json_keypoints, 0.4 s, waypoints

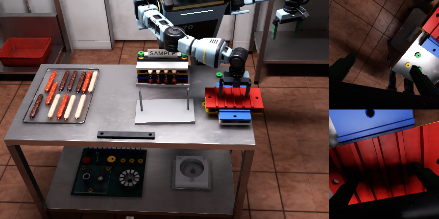R 583 62 89, 0 0 -100, 26 97 0, 110. L 452 342 292, 1 0 -100, 7 -100 0, 110. Base. Camera 1788 -500 1228, -71 14 -69, 22 98 -3
{"right": {"points": [582.9, 62.8, 208.6, 565.6, -0.5, 88.9, 599.5, 125.0, 88.3]}, "left": {"points": [451.5, 342.4, 411.6, 457.0, 277.5, 291.7, 447.6, 407.1, 291.6]}, "base": [0.0, 0.0, 0.000]}

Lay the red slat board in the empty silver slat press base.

{"right": {"points": [583.0, 63.0, 203.8, 570.6, 19.2, 84.0, 594.8, 105.9, 83.6]}, "base": [0.1, 0.0, 0.000]}
